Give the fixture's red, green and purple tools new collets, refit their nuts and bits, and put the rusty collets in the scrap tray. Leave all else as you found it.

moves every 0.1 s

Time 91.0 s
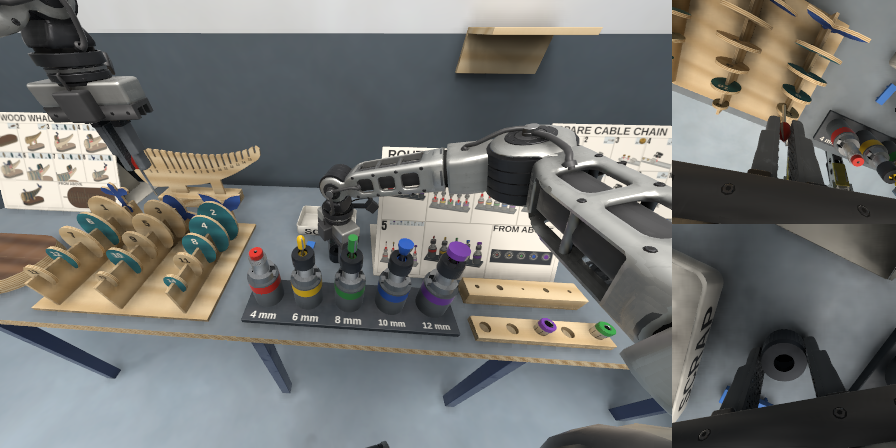C542 R500619349500600500553500415040e560539318 L412552341500600500599500513010e396514273

R499486500
R499470500500499500500
R497454498500496500500
R496449496499492500500
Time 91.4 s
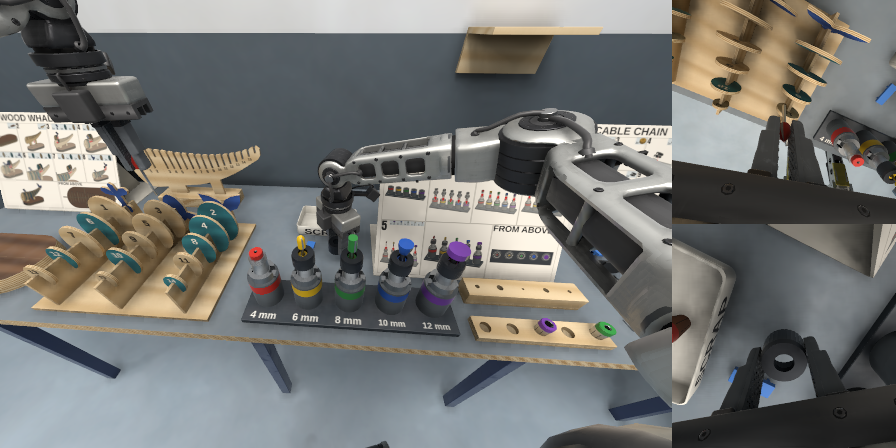C542 R499608348500600500555500416040e562533317 L412552341500600500599500513010e396514273

R493454494500486500500
R490466492500482500500
R489479491500481499500
R489488491500481499500
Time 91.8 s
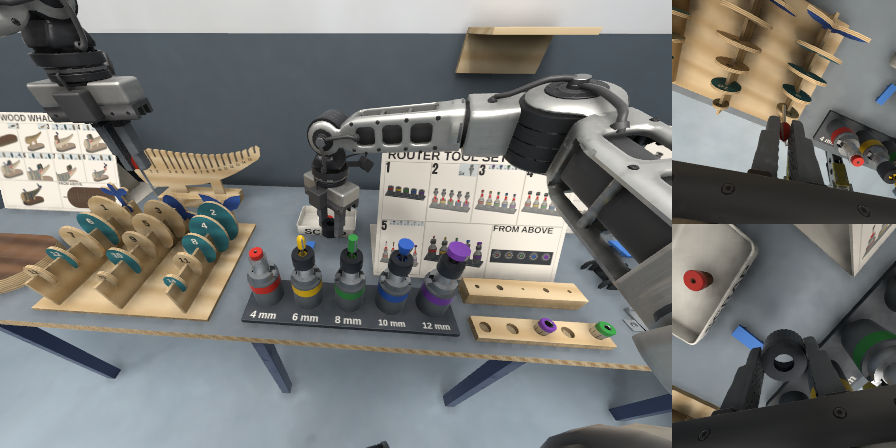C542 R495593345500600500573500432040e561526317 L412552341500600500599500513010e396514273

R489493491500480500500
R489494491500480500500
R489494491500481500500
R489494492500481500500
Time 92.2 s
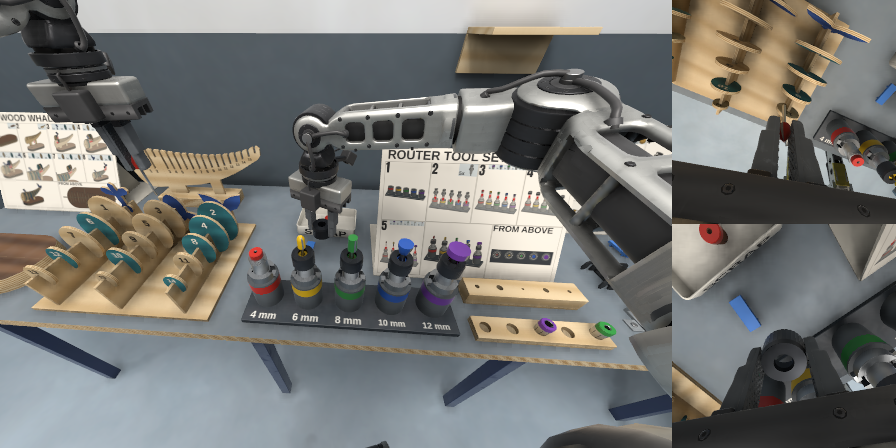C542 R491590341500600500589500455040e558526317 L412552341500600500599500513010e396514273

R489494492500481500500
R489494491500481500500e491496500
R489494491500481500500e491496500
R489495491500480500500e491497500
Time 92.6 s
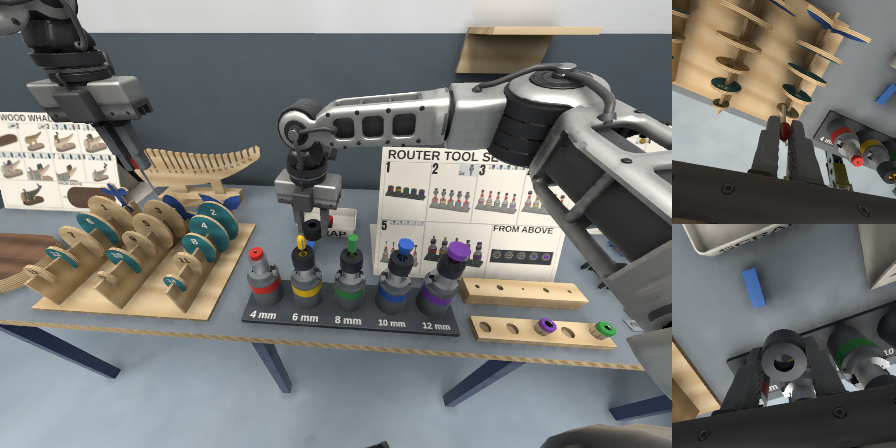C542 R486587338500600500598500482040e555524317 L412552341500600500599500513010e396514273

R489495491499480500500e491499500
R490494492500481500500e492499500
R489494492500481500500e491499500
R489494491500481500500e493497499
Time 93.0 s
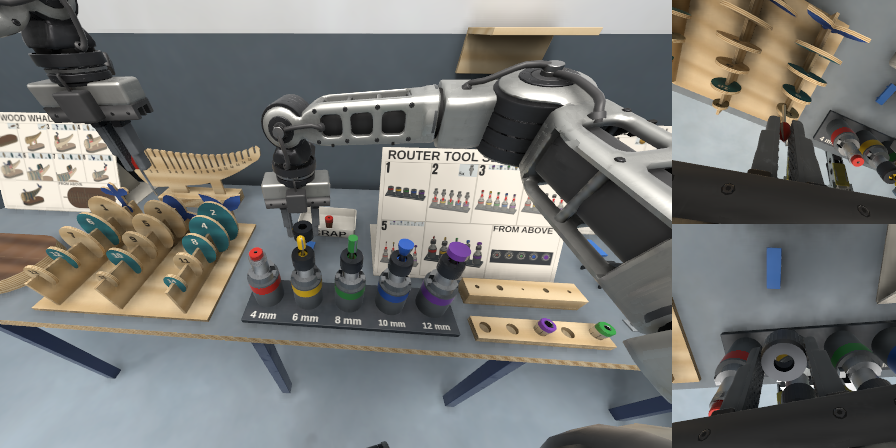C542 R481585334500600500599500512040e551524317 L412552341500600500599500513010e395514273

R489495491500481500500
R489495491500480500500
R490494491500480500500
R489494491500481500500
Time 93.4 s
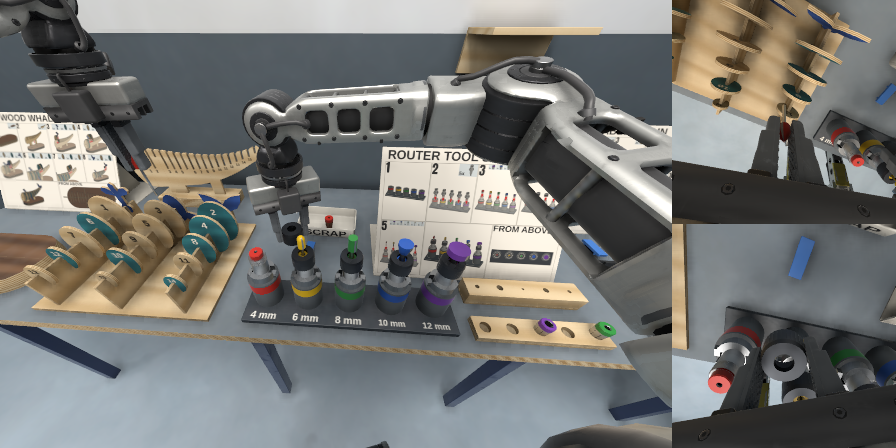C542 R477583330500600500592500540040e547523317 L412552341500600500599500513010e396514273

R489494492500481500500
R489495492500481500500
R489495491500481500500
R489494491500481500500
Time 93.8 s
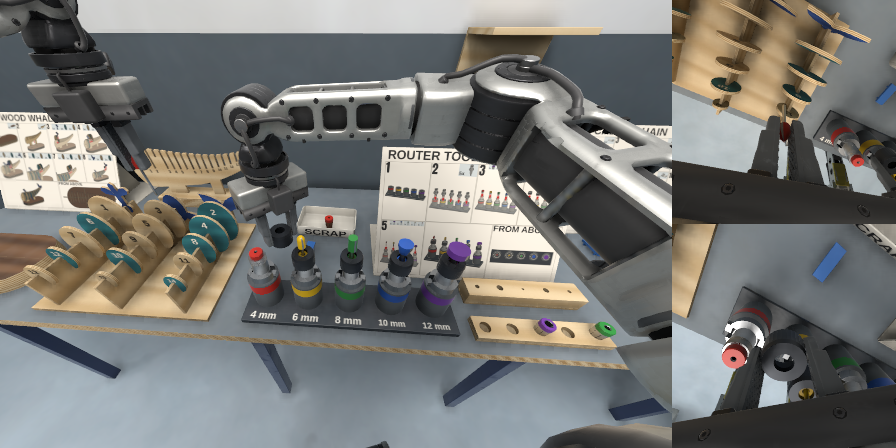C542 R473581327500600500579500561040e543523316 L412552341500600500599500513010e396514273

R489494491500480500500
R490494492500480500500
R490494491500481500500
R489494491500481500500
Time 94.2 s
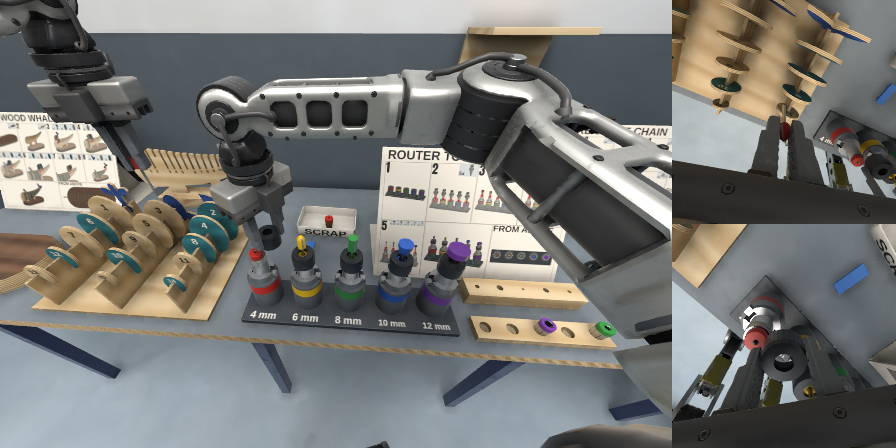C542 R467578323500600500555500584040e539523316 L412552341500600500599500513010e396514273

R489494491500481500500
R489495492500482500500
R492500494500485500500
R494504495500489500500
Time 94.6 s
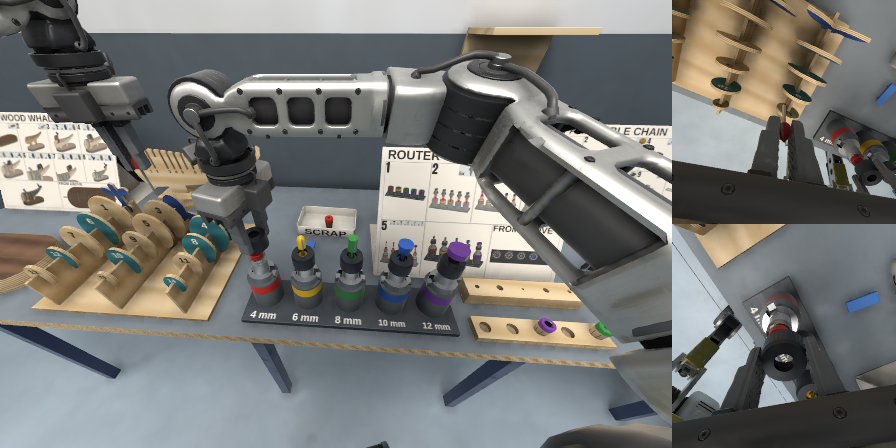C542 R463577320500600500531500595040e535523315 L412552341500600500599500513010e396514273

hold
R499501499500498500500
hold
hold
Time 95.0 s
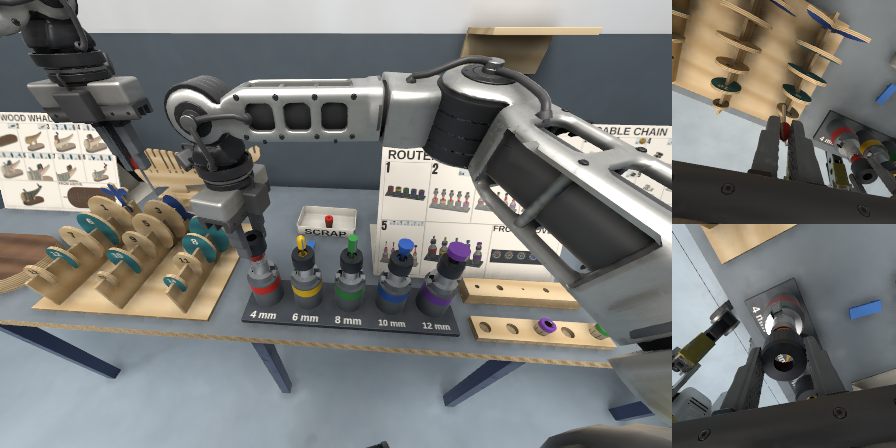C542 R462578319500600500526500597040e534523315 L412552341500600500599500513010e396514273

R500509501
R499517501
R499517500
R499512500
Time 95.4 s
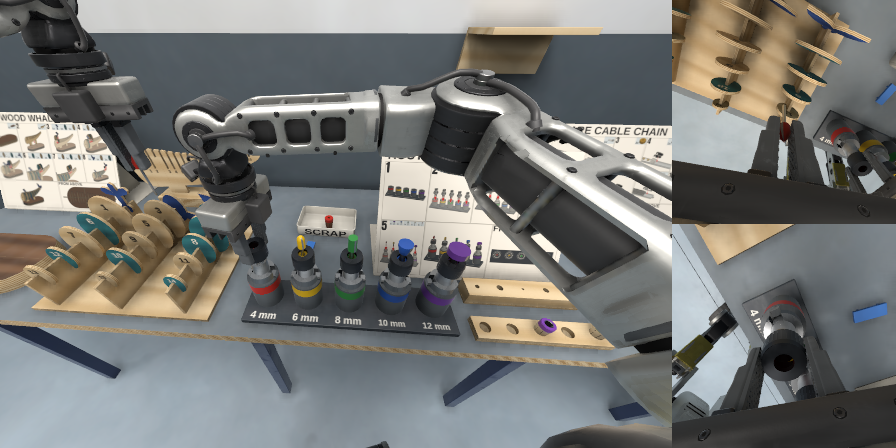C542 R462583319500600500526500597040e534526315 L412552341500600500599500513010e396514273

R500506500
hold
hold
R501501501501523500500
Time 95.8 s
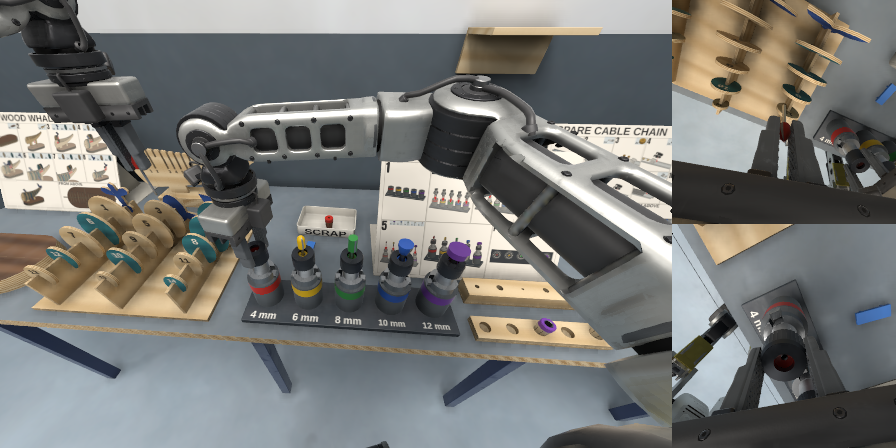C542 R462585319500600499526501597040e534527315 L412552341500600500599500513010e396514273

R501501501501546500500e501493499
R501501500500555500500
R500501500500556500500
R501501500500556500500
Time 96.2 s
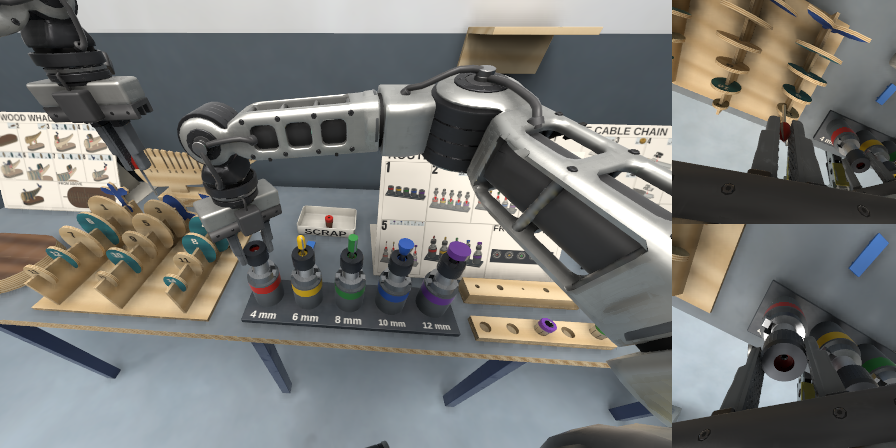C542 R462585319500600499584500554040e534525315 L412552341500600500599500513010e396514273

R500501500500556500500
R500501500500556500500
R500501500500556500500e499491498
R500501500500556500500
